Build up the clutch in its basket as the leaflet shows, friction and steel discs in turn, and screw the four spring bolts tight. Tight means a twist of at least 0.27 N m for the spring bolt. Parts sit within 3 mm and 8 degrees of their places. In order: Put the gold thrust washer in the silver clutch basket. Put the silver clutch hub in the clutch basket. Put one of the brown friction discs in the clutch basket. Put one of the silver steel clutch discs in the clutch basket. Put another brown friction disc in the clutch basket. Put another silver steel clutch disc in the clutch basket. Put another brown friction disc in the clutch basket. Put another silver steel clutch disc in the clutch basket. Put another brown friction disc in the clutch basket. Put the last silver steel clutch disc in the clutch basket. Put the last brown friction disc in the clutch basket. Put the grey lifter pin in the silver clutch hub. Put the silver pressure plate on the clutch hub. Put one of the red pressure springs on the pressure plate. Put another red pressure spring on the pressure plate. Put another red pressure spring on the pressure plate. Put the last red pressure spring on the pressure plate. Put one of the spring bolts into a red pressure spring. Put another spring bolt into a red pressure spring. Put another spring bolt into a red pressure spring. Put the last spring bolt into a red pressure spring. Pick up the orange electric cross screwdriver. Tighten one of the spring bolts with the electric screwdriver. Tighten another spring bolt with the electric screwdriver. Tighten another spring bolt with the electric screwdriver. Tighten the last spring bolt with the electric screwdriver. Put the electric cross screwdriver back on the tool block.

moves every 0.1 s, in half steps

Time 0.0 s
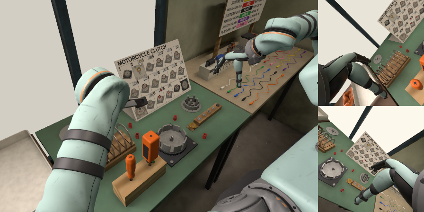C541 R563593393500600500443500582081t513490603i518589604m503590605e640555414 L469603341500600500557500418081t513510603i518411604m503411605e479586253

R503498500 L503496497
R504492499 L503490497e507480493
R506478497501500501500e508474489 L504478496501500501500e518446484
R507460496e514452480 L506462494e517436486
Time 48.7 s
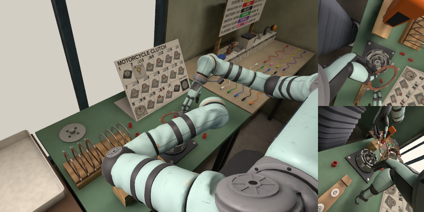C541 R547652424500600500434500425081t512490604i518588604m504589605e628618419 L530641382464538585486407535000t513467604i519456605m506457605e486612315

L498572491502510506500e508542467
L499552496501504502500
L498534497
L498518497
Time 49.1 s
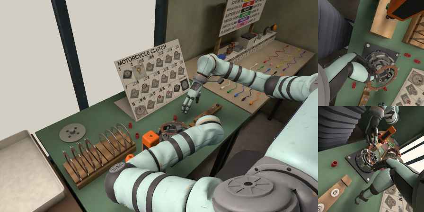C541 R547652424500600500434500425081t512490604i518588604m504589605e628618419 L530654381466536587491407535000t513467604i519456605m506457605e487619310

L499506496
L500500497
hold
hold
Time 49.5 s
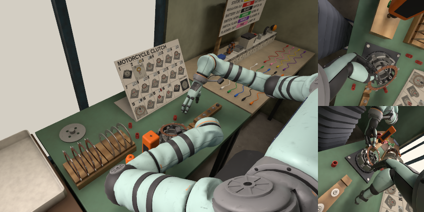C541 R547652424500600500434500425081t512490604i518588604m504589605e628618419 L530655381466536587490407535000t513467604i519456605m506457605e487619310

L498502494498500504500
L497506492496500505500
L498506494498500504500
hold
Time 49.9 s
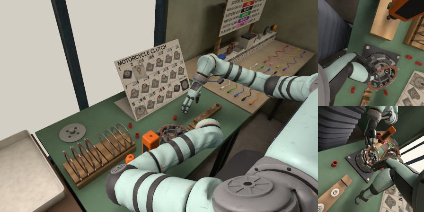C541 R547652424500600500434500425081t512490604i518588604m504589605e628618419 L529657381465536586493407536000t513467604i519456605m506457605e488619310

L500504497
L499508498
L499510498
L500508500
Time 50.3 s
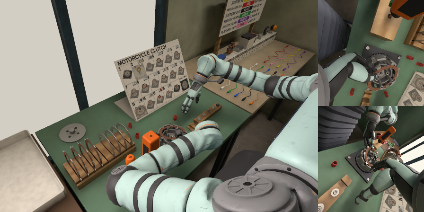C541 R547652424500600500434500425081t512490604i518588604m504589605e628618419 L529659381465536586493407536000t513467604i519456605m506457605e488620310

L500506500
L500506497
hold
L500500497
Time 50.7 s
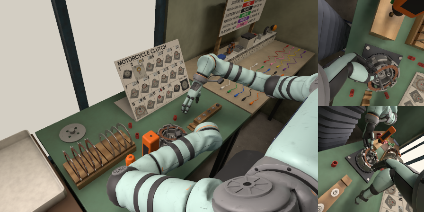C541 R547652424500600500434500425081t512490604i518588604m504589605e628618419 L529661381465536586493407536000t513467604i519456605m506457605e488620310

hold
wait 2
Lt501493497i499503498m499504498
Lt499500500i500501500m500501500
Lt500501500i500499500m500499500
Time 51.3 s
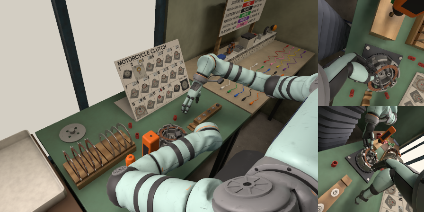C541 R547652424500600500434500425081t512490604i518588604m504589605e628618419 L529661381465536586493407536000t513468604i519456605m506457605e488620310

Lt500501500i500498500m500498500
Lt500502500i500498500m500497500
Lt500502500i500497500m500497500
Lt500508500i500492500m500490500
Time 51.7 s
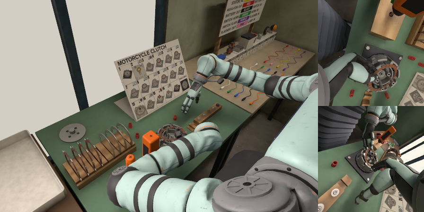C541 R547652424500600500434500425081t512490604i518588604m504589605e628618419 L529661381465536586493407536004t513470604i520453606m506454605e488620310

Lt500506500
Lt500504500m500490500
Lm500489502
Lm499489502
Lm499488503
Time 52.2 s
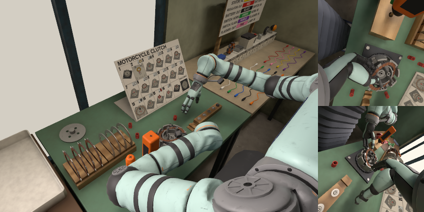C541 R547652424500600500434500425081t512490604i518588604m504589605e628618419 L529660381465536586493407536015t513476604i519446605m505452603e488620310

L507496475m499487503
L520484436m500486504
L523470426m500494502
L515458449m501504500
